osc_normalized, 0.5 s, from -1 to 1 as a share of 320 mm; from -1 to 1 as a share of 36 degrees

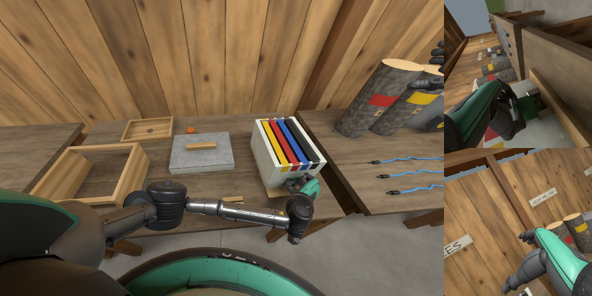R 446 -319 483, 65 74 -20, 75 -57 34, 96, tips 15 -12 123, 21 106 124, 4 106 125, -13 107 122, -28 104 102. L 413 -208 85, 85 24 -46, -26 97 2, 4, tips 18 -32 106, 18 -58 108, 7 -44 67, -10 -42 60, -22 -40 54. Base. Head 10 47. Camera 86 14 588, 65 12 -75, 17 -99 0

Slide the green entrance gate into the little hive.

[0.000, 0.000, 0.000, 0.000, 0.000, 0.000, -1.00, 0.000, 0.000, 0.000, 0.000, 0.000, 0.000, 0.000, 0.000, 0.000, 0.000, 0.000, 0.000, 0.000, 0.000, 0.000, 0.004, 0.006, -0.052, -0.026, 0.061, 0.000, 0.97, 0.000, 0.000, 0.000, 0.000, 0.000, 0.000, 0.000, 0.000, 0.000, 0.000, 0.000, 0.000, 0.000, 0.000, 0.000, 0.000, 0.000, 0.000, 0.000, 0.000]
